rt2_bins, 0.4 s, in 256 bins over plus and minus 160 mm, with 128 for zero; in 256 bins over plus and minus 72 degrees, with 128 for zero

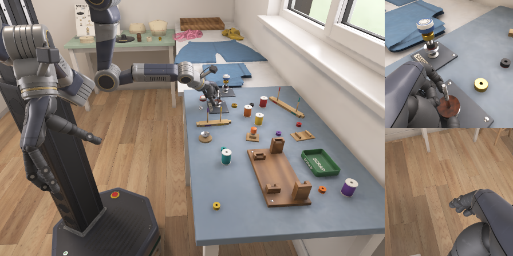R 347 -274 254, 52 20 -83, -15 -94 -32, 96, tips 15 -12 123, 21 106 124, 4 106 125, -13 107 122, -28 104 102. L 416 456 29, 49 4 -87, 8 -100 0, 25, tips 17 -19 107, 16 -74 108, 6 -44 74, -10 -40 66, -21 -39 59. Base. Camera 704 -524 591, -32 76 -57, 92 39 -1

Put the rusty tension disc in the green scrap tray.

0 128 128 128 128 128 128 0 128 128 128 128 128 128 128 128 128 128 128 128 128 128 128 128 128 128 128 128 128 210 128 124 128 128 132 128 128 128 128 128 128 128 128 128 128 128 128 128
